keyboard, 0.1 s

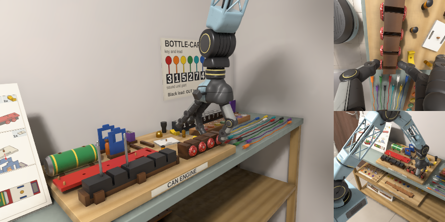R 135 213 698, -6 100 6, -69 -8 72, 46, tips 0 -36 175, 30 120 161, 0 33 177, -30 120 161. Camera 280, -1 19 98, 100 6 0

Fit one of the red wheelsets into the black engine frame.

> r8 x16 index 0 -3 2 ring 0 -3 2
